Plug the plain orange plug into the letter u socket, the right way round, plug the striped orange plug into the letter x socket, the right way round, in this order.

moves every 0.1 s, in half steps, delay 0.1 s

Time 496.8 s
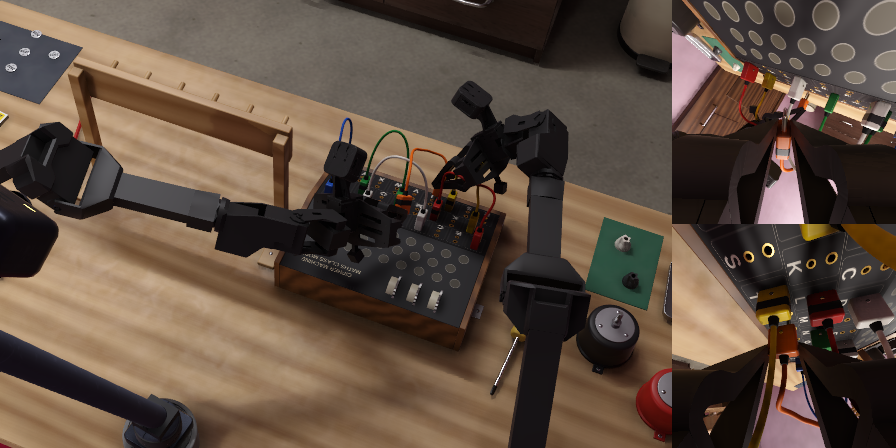C555 R552802477441580510448471419025 L538785452574545550433547557011

hold
R485484505504496499500
hold
hold
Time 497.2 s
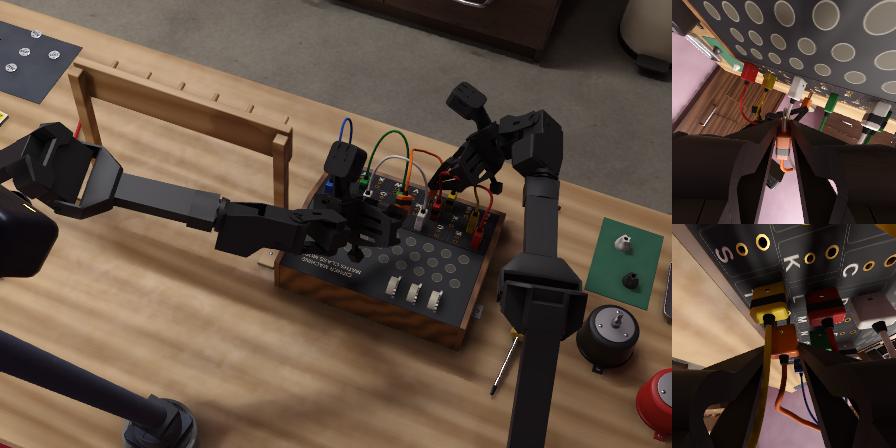C555 R551803477441580509449471419025 L538785452574545550433547557011

hold
R498480508506500499500
R505482507506502501500
hold
R505484505504502501500
R504494501500500500500
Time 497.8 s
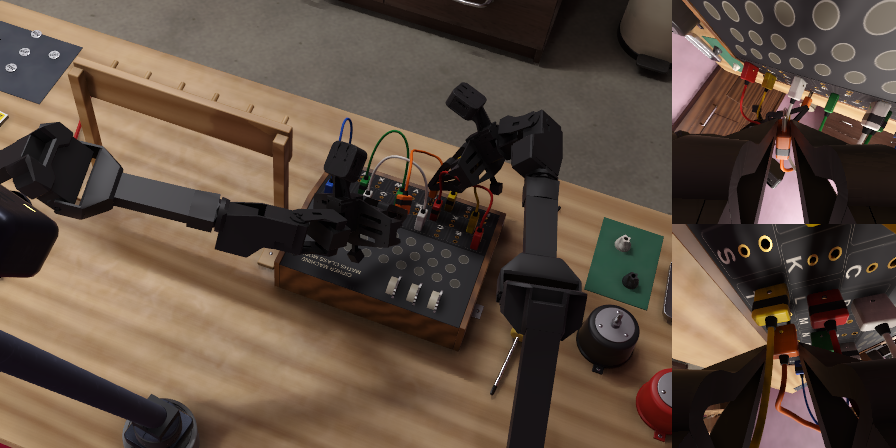C555 R551803478441580509449472419025 L538785452574545550433547557011

R503504495496500501500
R502514490494500499500
R504520489495500497500
R504520489
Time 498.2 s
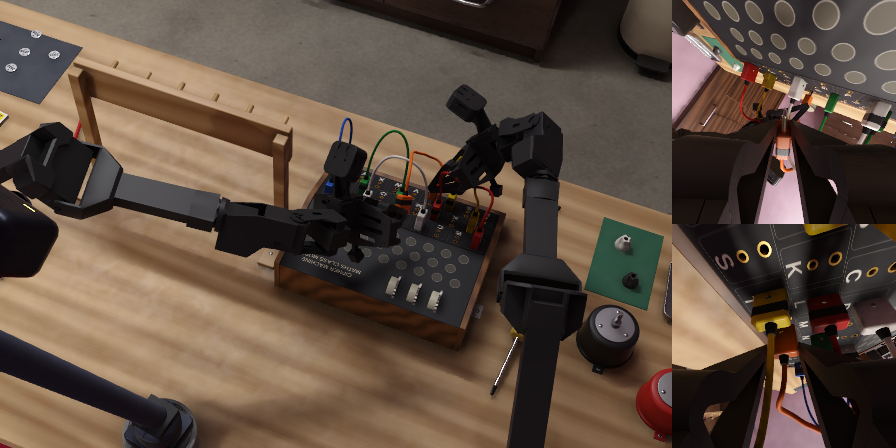C555 R551804477441580508449470419025 L538785452574545550433547557011

R504520489493500496500
hold
hold
R497532487487494493500
R492544482483490492500
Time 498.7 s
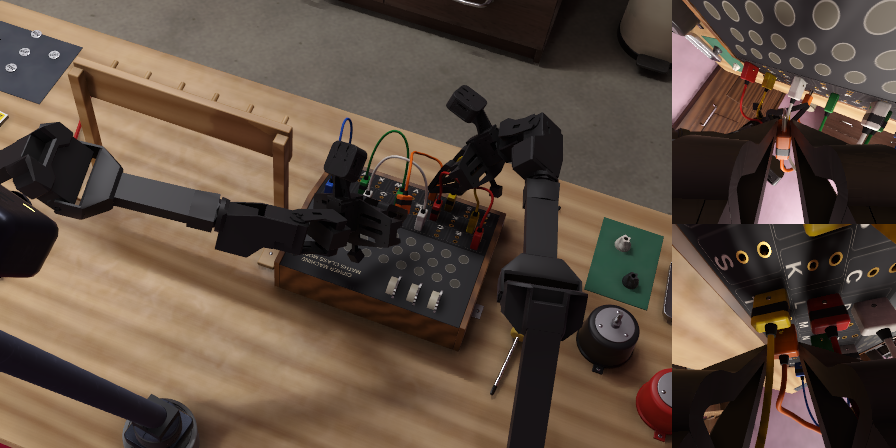C555 R551804477441580508449470419025 L538785452574545550433547557011

R489566473478488489500
R489580465476488487500
R495574466480492490500
R500562469485494495500
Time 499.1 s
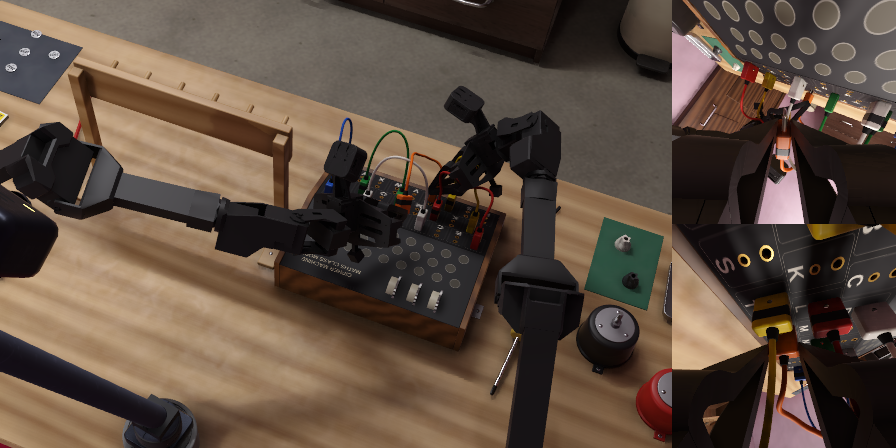C555 R551806477442581505450469419025 L538785452574545550433547557011

R498566469483494492500
R492572470479494492500
R492574470
hold
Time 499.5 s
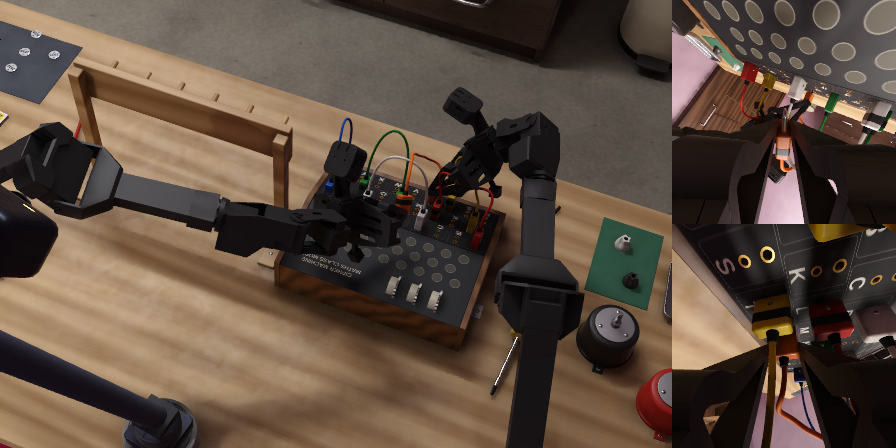C555 R551806477442581505451470418025 L538785452574545550433547557011

hold
R492566472482492490500
R489560475484490490500
R489558475486486489500
R489556475488484489500
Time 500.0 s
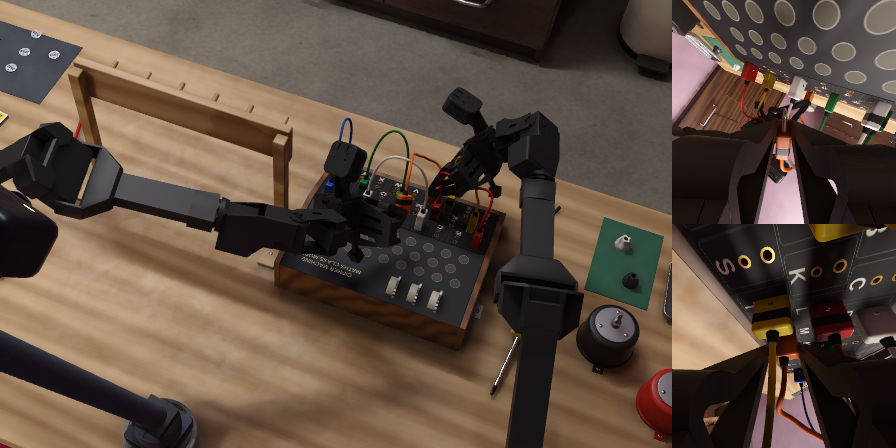C555 R551806477442582504451470418025 L538785452574545550433547557011

hold
R490546478
R496540479487496493500
R502534480487502495500
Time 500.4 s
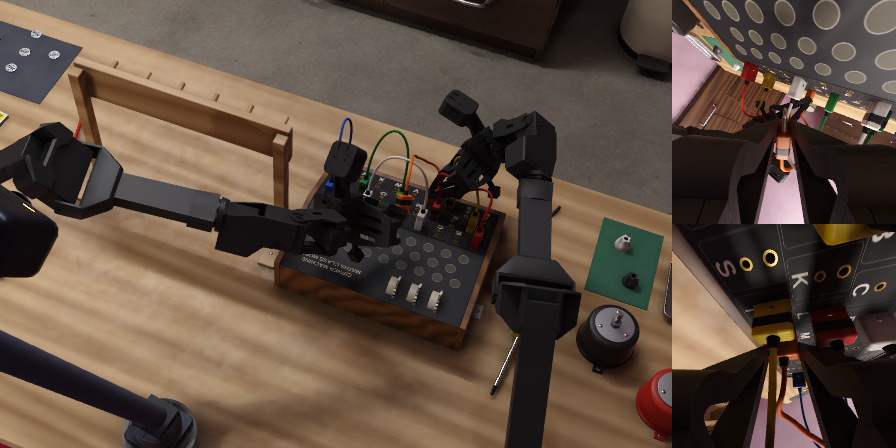C555 R551807476443582503453470417025 L538785452574545550433547557011

R504538480485506495500
R504544480
R502546480486500497500
R502546480488494498500
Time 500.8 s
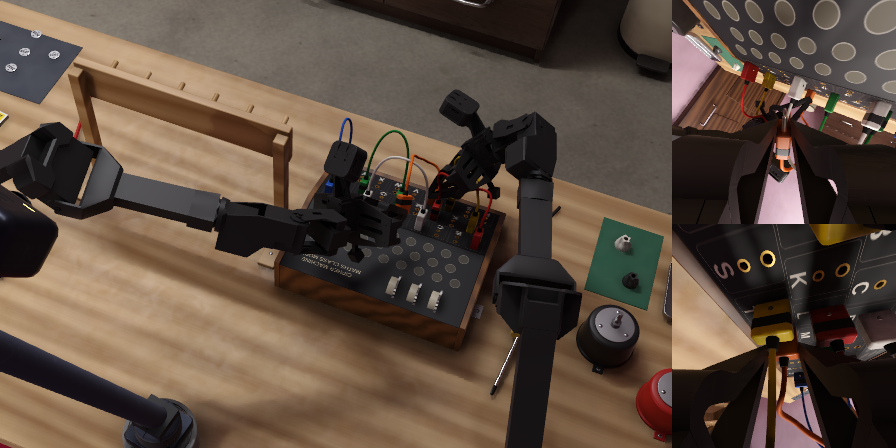C555 R551807476443582504451470418025 L538785452574545550433547557011

hold
hold
R497556475485490493500
R494564470484488490500
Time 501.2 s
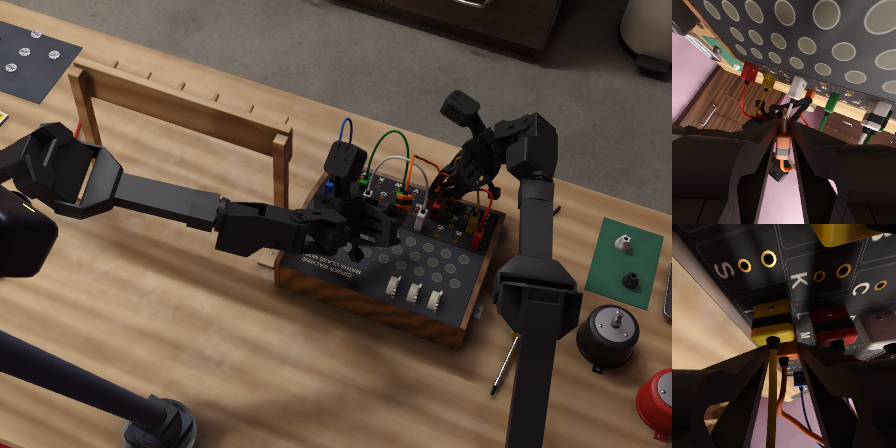C555 R551807476443582504452470418025 L538785452574545550433547557011

R492570468
R494570468482490490500
R499564467481496492500
R503560468479500492500
R498562469481498492500
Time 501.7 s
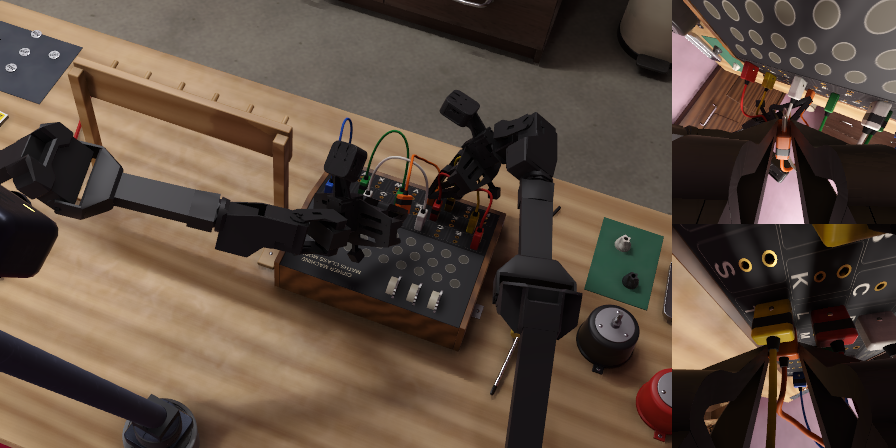C555 R551807476443582504452470418025 L538785452574545550433547557011

R494568468481492492500
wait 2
R493526484493494496500
R492490498502498500510
R492482500504498501506
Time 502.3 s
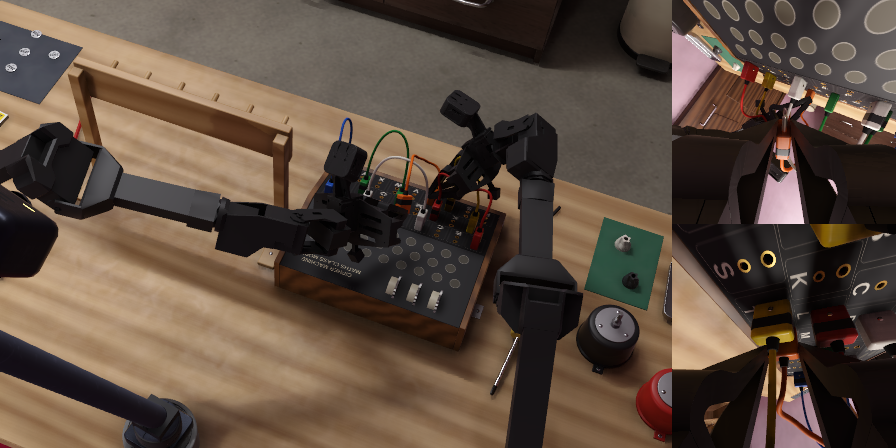C555 R551807476443582504451470418026 L538785452574545550433547557011

R492482500
hold
R490480498
R489474502502498500500
R491470506
hold
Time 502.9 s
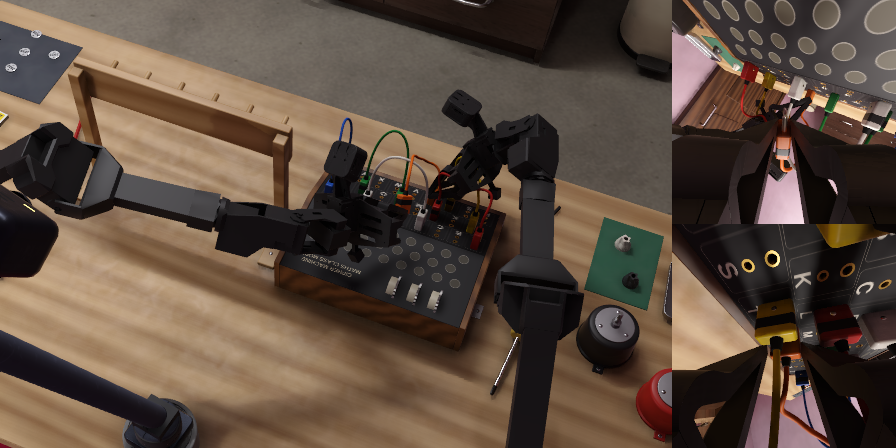C555 R551807477442582505451470418030 L538785452574545550433547557011

R491470506504498501470
hold
hold
hold
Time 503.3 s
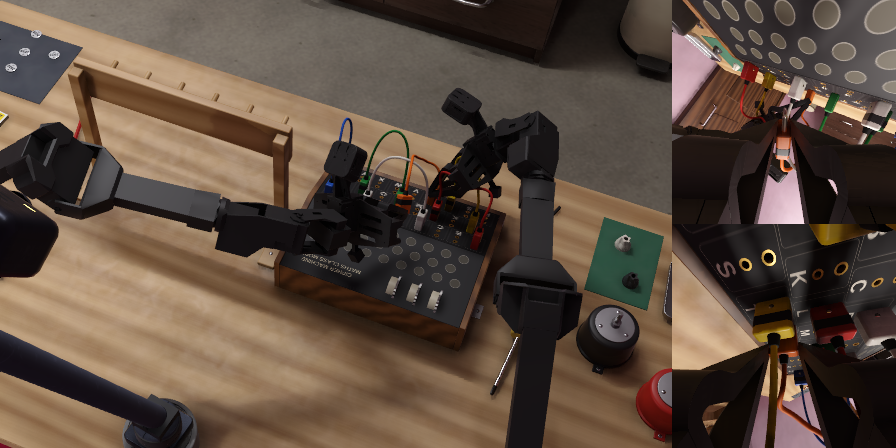C555 R551806477442582504451469418025 L538785452574545550433547557011

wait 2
R494494499500498498500
R496514489493498496500
R495536483489494494500
R493556476486488491500
R493562474
R494564472484490490500
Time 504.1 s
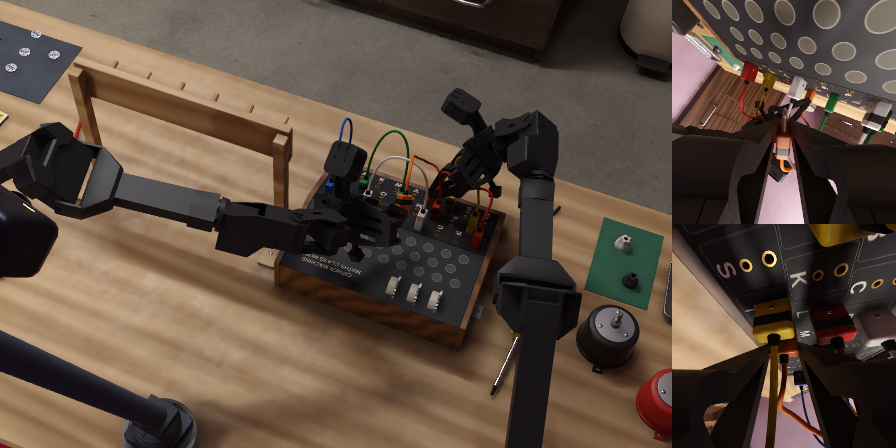C555 R551807476443582503452469418025 L538785452574545550433547557011

R499556473483498492500
R503552474483502494500
R499556473481502494500
R495562474481498494500
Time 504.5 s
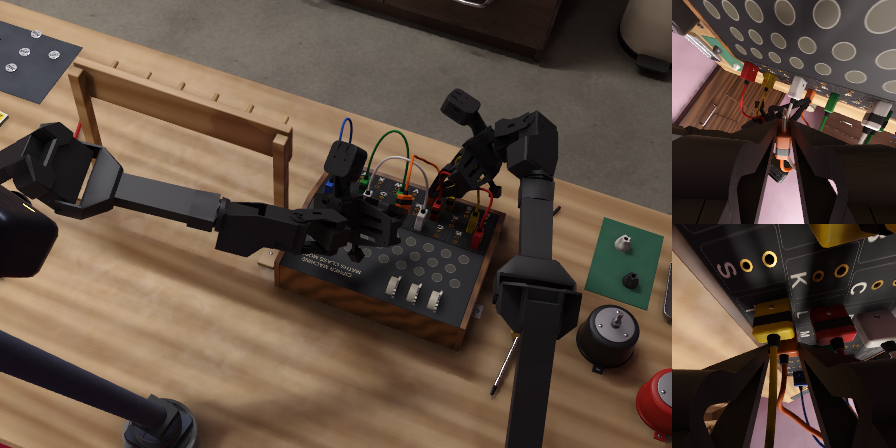C555 R551807476443582503451470418025 L538785452574545550433547557011

R493564474
hold
hold
R494512491495498497500
R494470507506500501500
R494456511510502502500
R495450513512502502500
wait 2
R495450513512502502510
R495450513512502502507
hold
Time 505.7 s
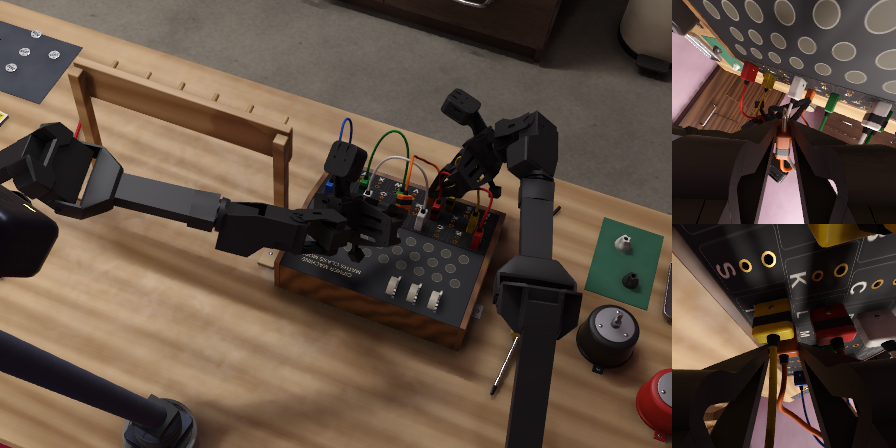C555 R551806477443582504451470418029 L538785452574545550433547557011

hold
R498444512
R499430514512502501500
R504412519516504501503
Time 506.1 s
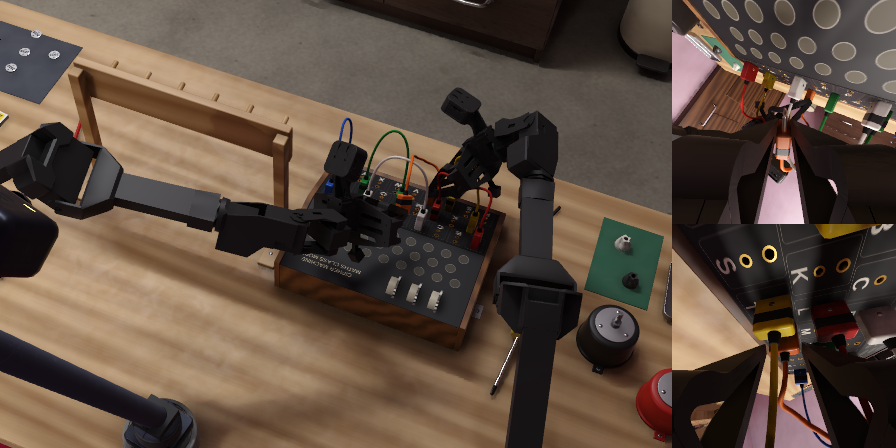C555 R551805477442582505451470418032 L538785452574545550433547557011

R514398523522508501500
R523374527528514502500
R532346533537520500500
R522330529535528497500
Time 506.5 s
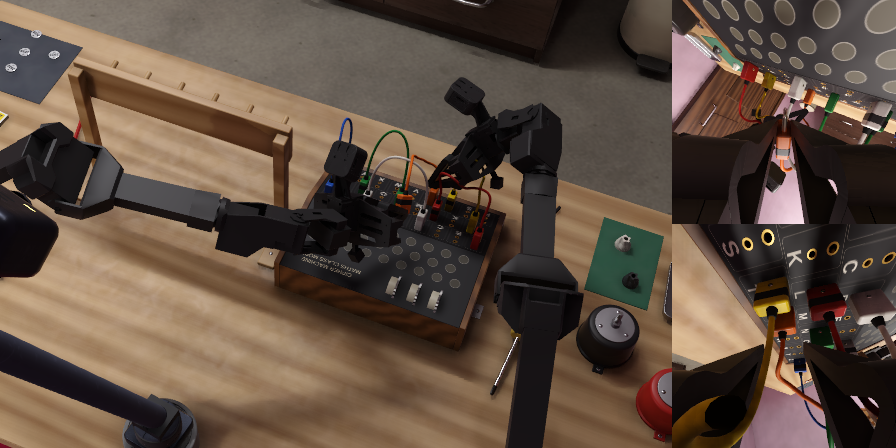C555 R552797480443581512448475419035 L538785452574545550433547557011

R499328522524534493500
R473342502508538489500
R453364480493536486500
R444382458482532486500
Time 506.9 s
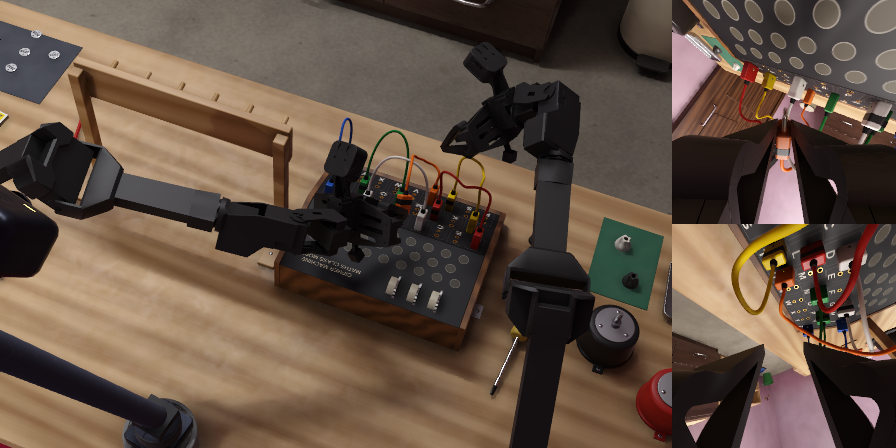C555 R554780482450582527431481430035 L538785452574545550433547557011

R451400443476528489500
R465416431471528490500
R479428426469530491500
R483436425469528493500
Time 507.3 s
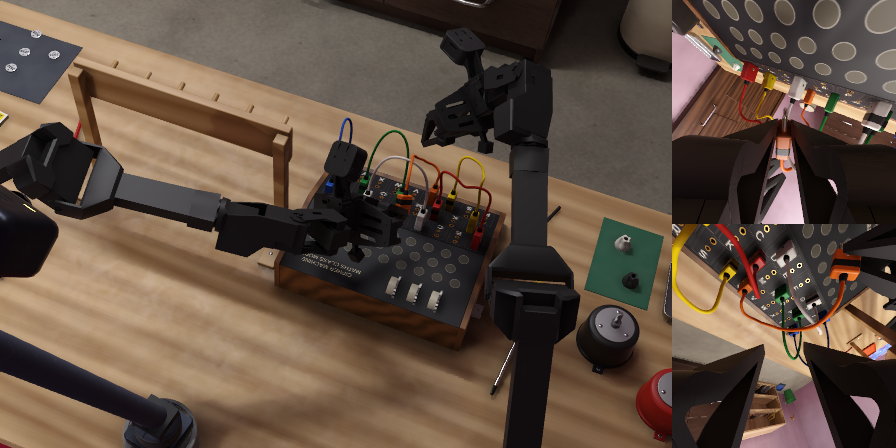C555 R547773474460590517419473448035 L538785452574545550433547557011

R483448425469526493500
R482454429471522494500
R483456435475520495500
R483462443480516496500
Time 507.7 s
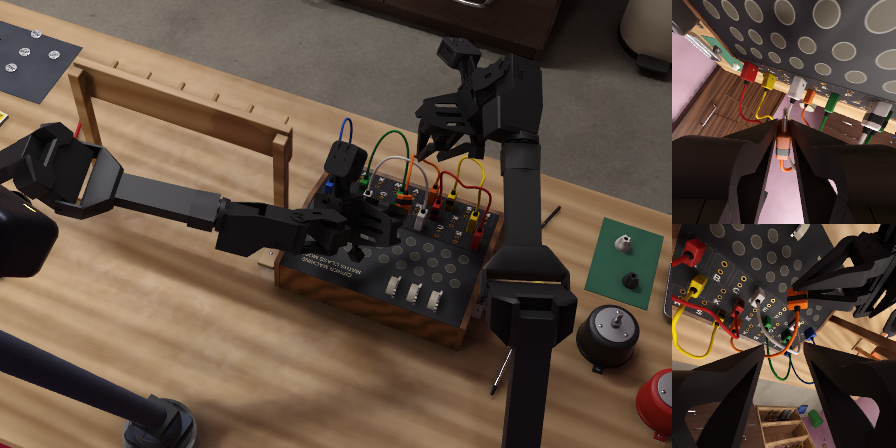C555 R545770463465594503411467468035 L538785452574545550433547557011

R481474453484514497500
R481486463490510498500
R479492475496506499500
R481490484
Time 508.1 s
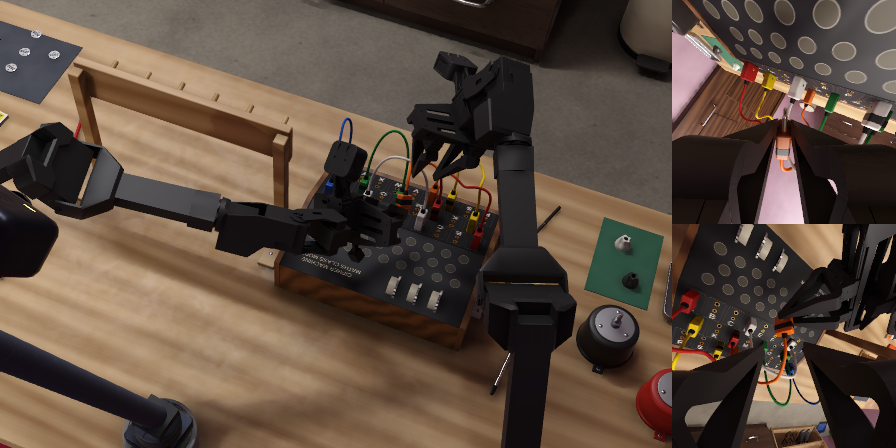C555 R543772456467594493408466480035 L538785452574545550433547557011

R486480491506502499500
hold
hold
hold
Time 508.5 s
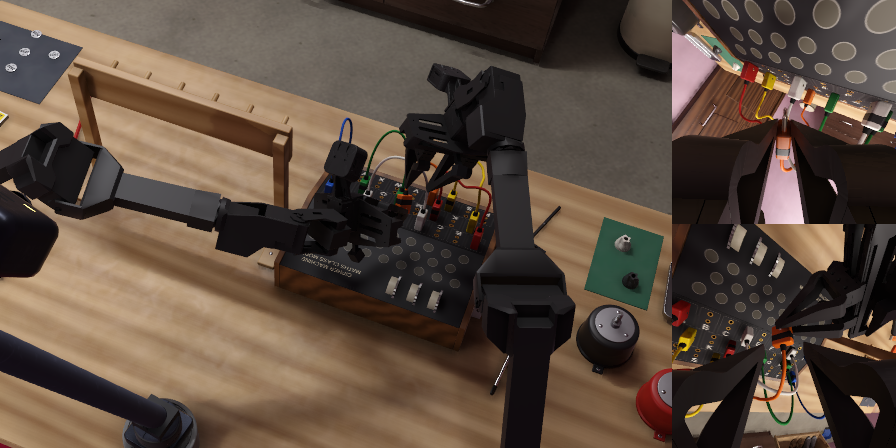C555 R541775455467594492408466482035 L538785452574545550433547557011

R490472498515500499500
R486482499521498496500
R484492501523498497500
R480496500521498496500
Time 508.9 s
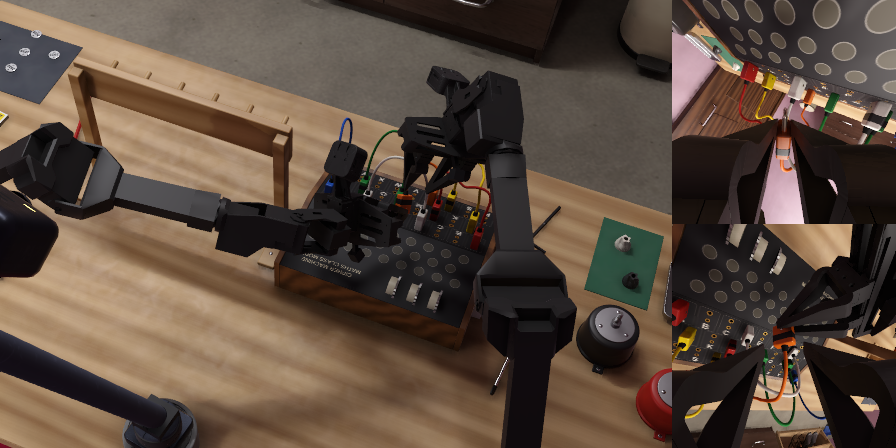C555 R541777456469595497407469480035 L539785452574545550433547557011

R482498498
R486496497
R486490497
R488486498
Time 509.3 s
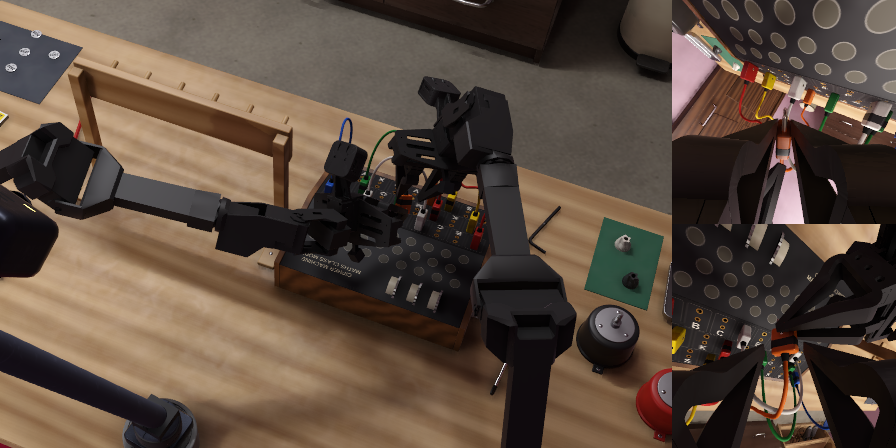C555 R539782455470595500407470480035 L539785452574545550433547557011

R490478500
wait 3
R491472502508500502500
R489478506506500501500
R489480506
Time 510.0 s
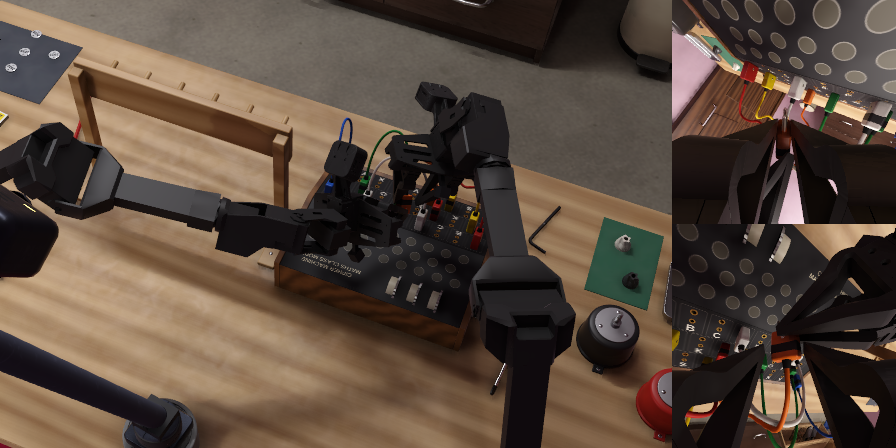C555 R538784456470595500407471480035 L539785452574545550433547557011

R489480506506500501465
hold
hold
hold
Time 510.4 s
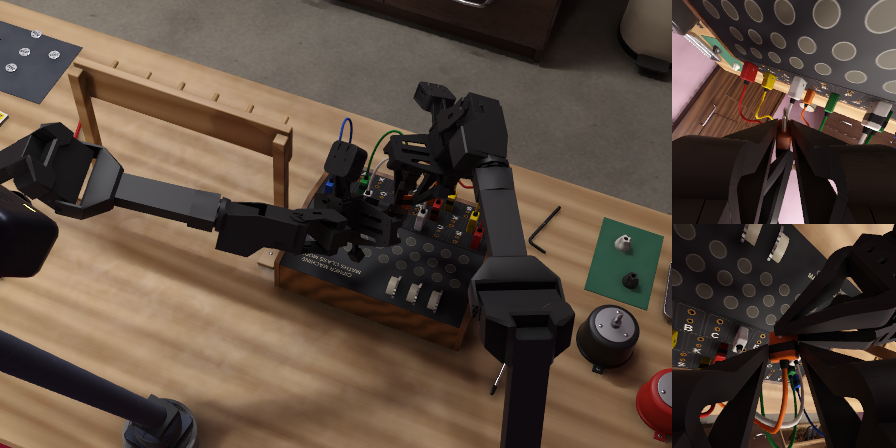C555 R538784456470595500407471480026 L539785453574545550433547557011

hold
hold
L504466503499500494513
hold
hold
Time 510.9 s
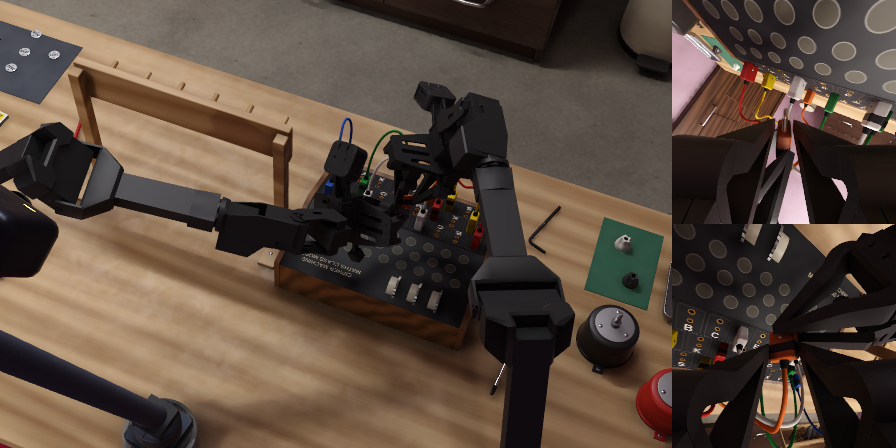C555 R538784456470595500407471480026 L538786452574546550433547557024

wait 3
L498462500
L486454489
R494478507 L472446476
R498472510508498500500 L460422459
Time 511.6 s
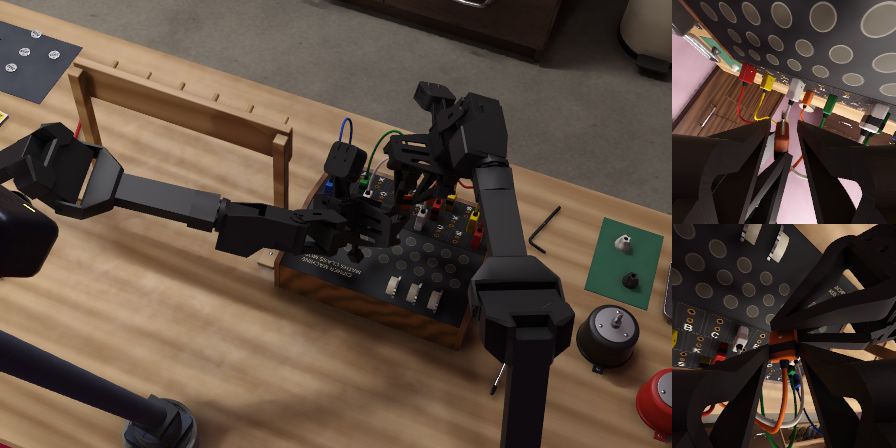C555 R538784456470595500407471480026 L537788453573547550432546557024

R512454521515498499500 L466410450
R525428538526498495500 L483406454500504490500
R541410556536500495500 L505408464
R558406575542506495500 L519412475500502492500
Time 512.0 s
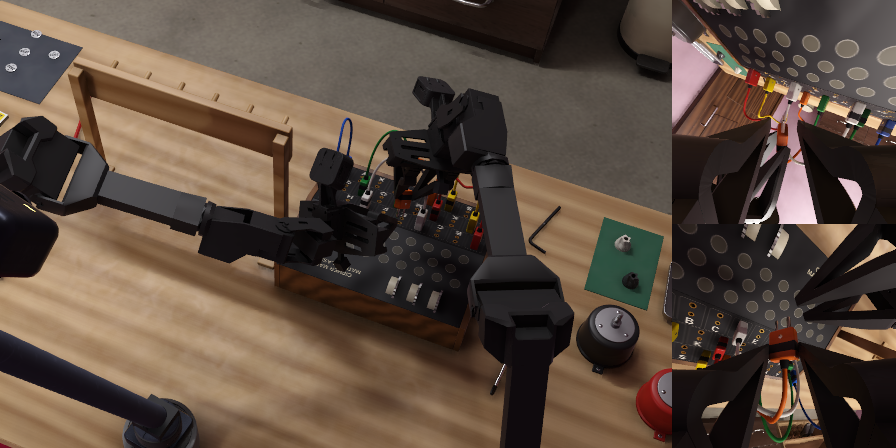C555 R539780458471596505407473476026 L533783446573547549432546557024

R564420593544514493500 L528414483
R561450609543522491500 L525438487
R545486616542526486500 L517456487
R525514614538528483500
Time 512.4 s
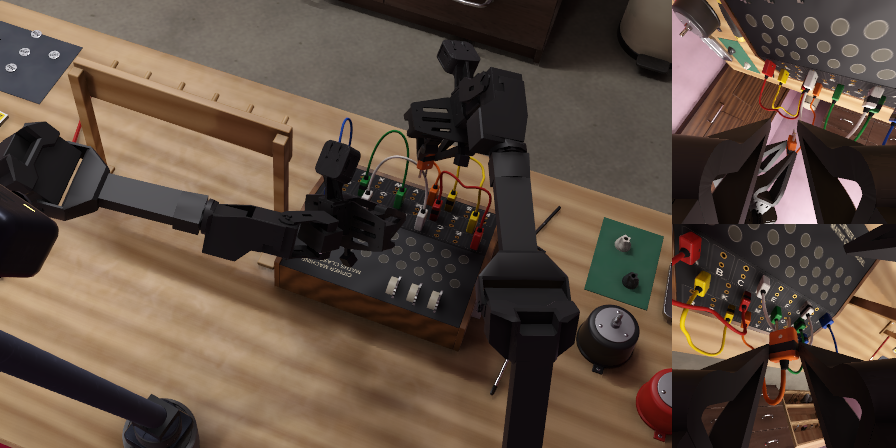C555 R548772472477594526404482479026 L536775444574546549433546558024

R503536605534522485500 L506464491499502494500
R475548591527512489500
R454550572521494496500
R444544554517474506500 L503466495
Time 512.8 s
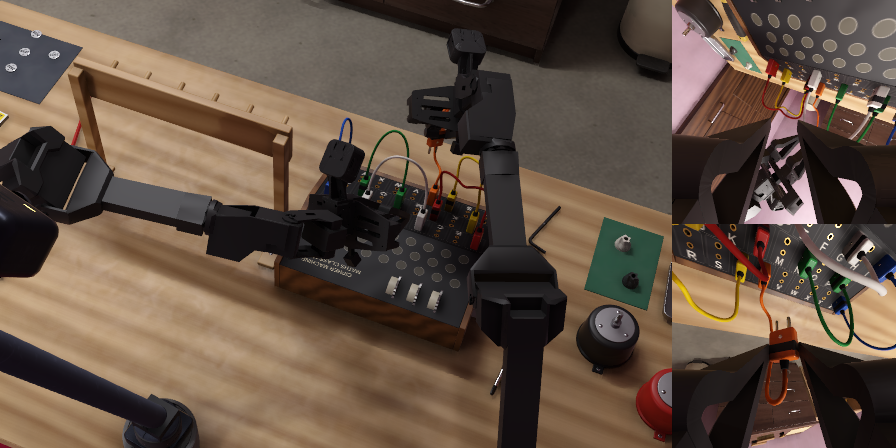C555 R549782488488591541401492489026 L537775444574546549433547557024

R445532538516460512500
R452520527515454515500
R462508517515454517500
R474500509515458517500 L503464495499502494500
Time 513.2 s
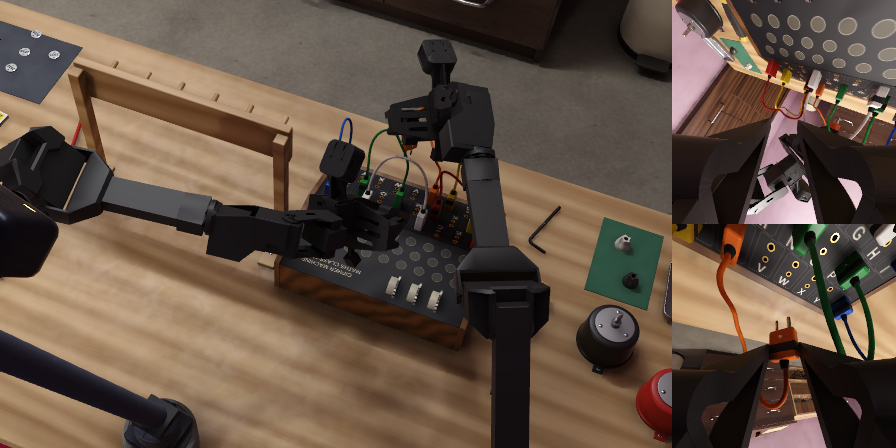C555 R540792492475588541406488467026 L537775443574546549433547557024

R483492505515462517500
R485490503513464517500 L503464495
R484496497509468514500
R486494497510470512500
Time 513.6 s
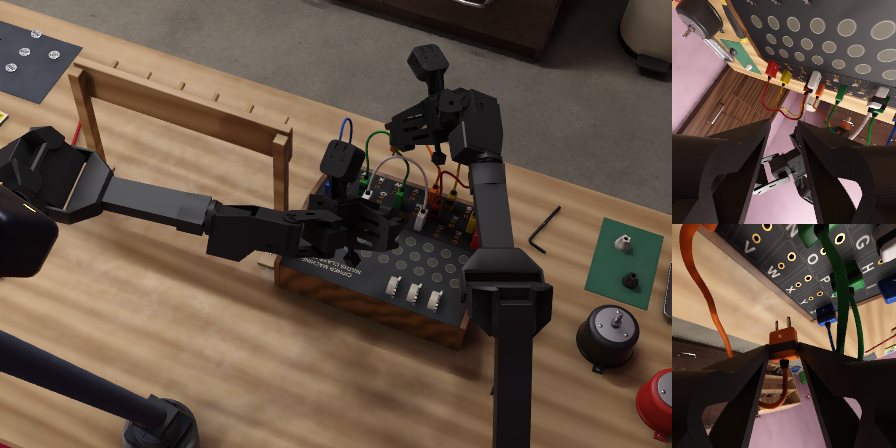C555 R536795492458583537418483446026 L537775443574546549433546558024

R488482499512474511500
R489480502510476510500
R493478503510480510500
R495478503509484508500
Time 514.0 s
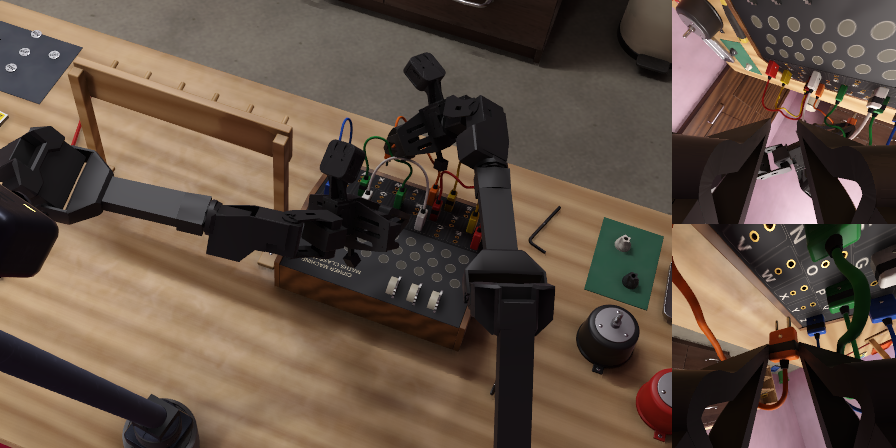C555 R534797491449580532428480433026 L537775443574546549433546558024

R499476504509488506500
R501476506
hold
hold
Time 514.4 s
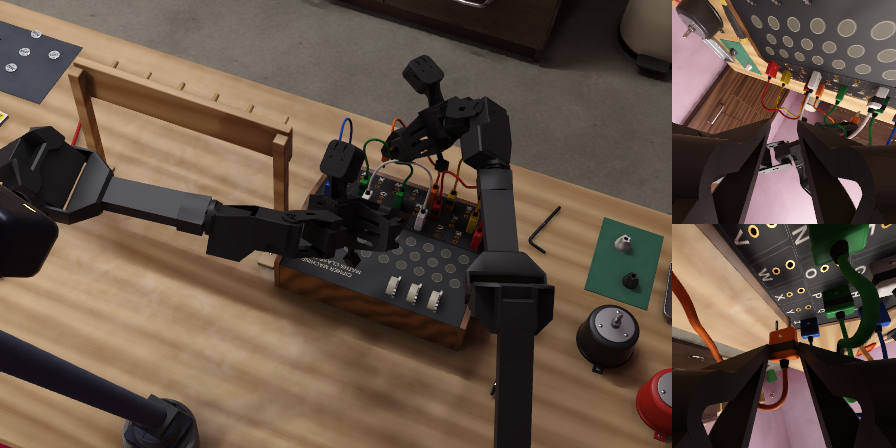C555 R533798490445578529433479429026 L537775443574546549433546558024

hold
R497470495504500503500
R489468485501500504500
R486472479499500504500
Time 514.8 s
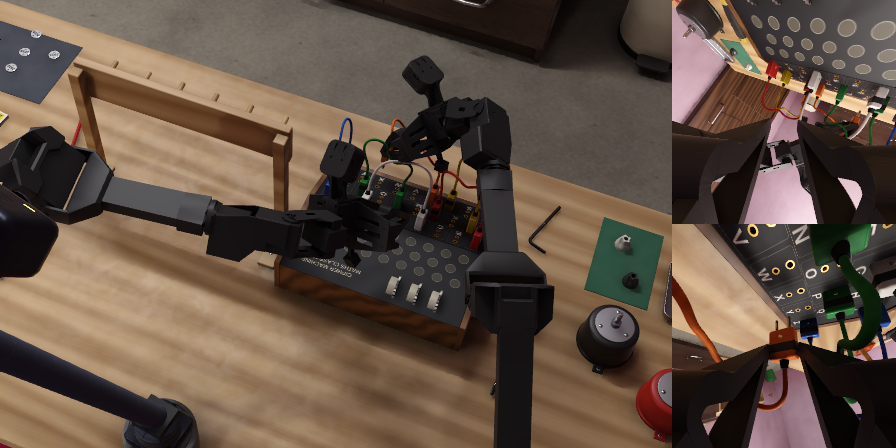C555 R532800489444578527433477429026 L537775443574546549433546558024

R486460481503498505500
R487460485505498503500
R488464487
R489462494
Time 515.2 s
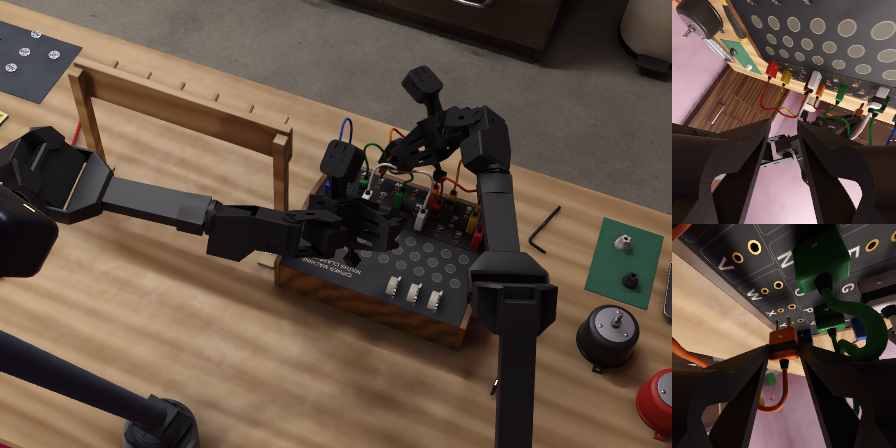C555 R532802486443578525433474430026 L537775443574546549433546558024

hold
hold
R489454502
R489456502
R485468501504496499500
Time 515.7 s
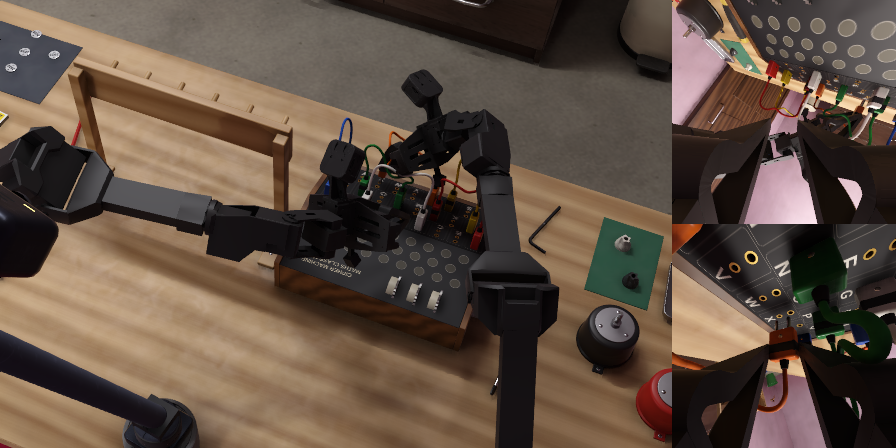C555 R532802486443578525433474431026 L537775443574546549433546558024

R481480502501494496500
R479482502499494496500
hold
hold
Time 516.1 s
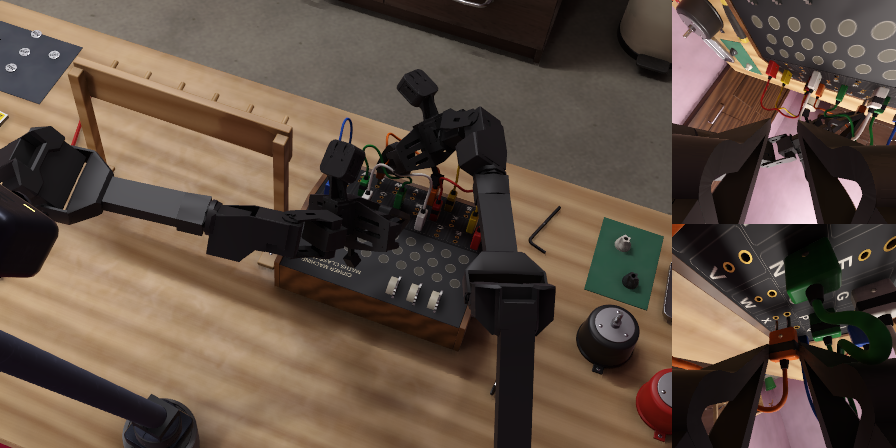C555 R531803485444580522434473430026 L537775443574546549433547558024

R491478506506498501500
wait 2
R498478510
R504478511506500501500
R506476511
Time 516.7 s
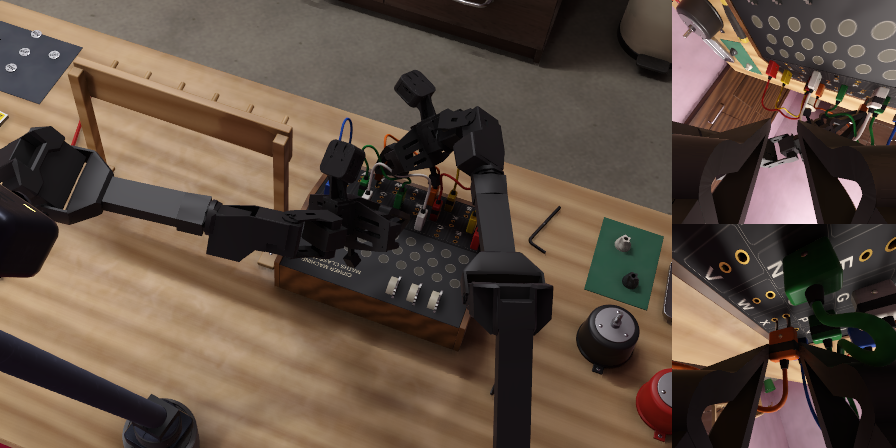C555 R530803485444580521434473430026 L537775443574546549433547558024

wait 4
R503476507
R503480505504500501500
R504486503502500500500
R502496498500498500500
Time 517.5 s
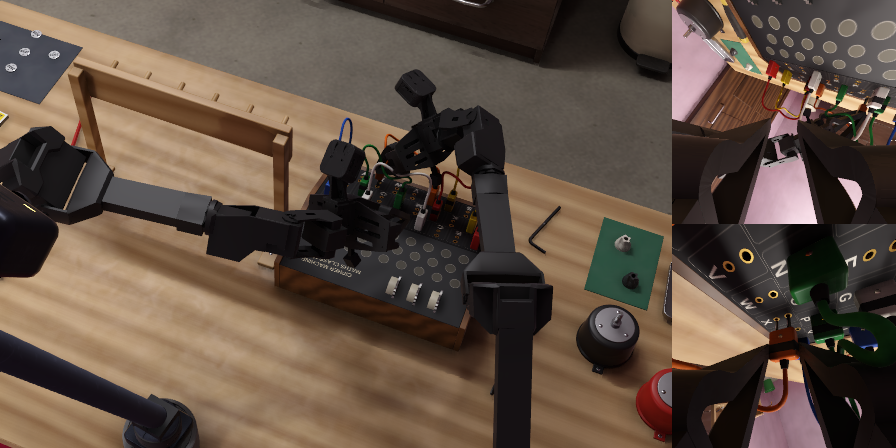C555 R531803485444580521434473429026 L537775443574546549433547558024

R503506496498498500500
R502516492494498499500
R502518490
R502514492
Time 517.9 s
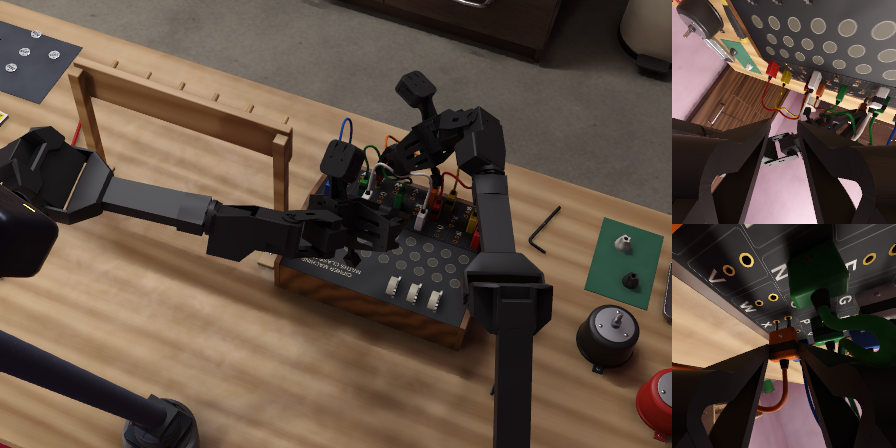C555 R531805485444580520435472430026 L537775443574546549433547558024

R502510492496498497500
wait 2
R496502491503496496500
R490498488507496495500
R487506483508492493500
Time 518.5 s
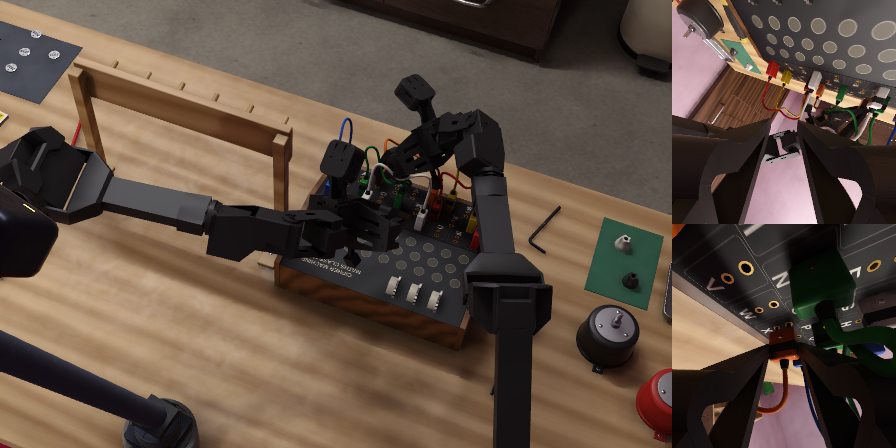C555 R531806484444580521435473429026 L537775443574546549433547558024

R488522479502490492500
R495528476495494493500
R498534473493498494500
R494548468487492493500
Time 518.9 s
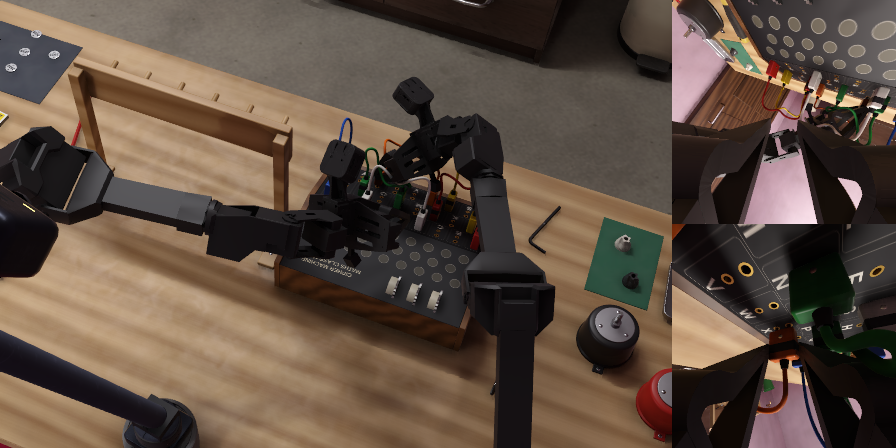C555 R530806484445580524435476428026 L537775443574546549433547558024

R489564463482488490500
R494566462479490492500
R496564458477494493500
R493572458
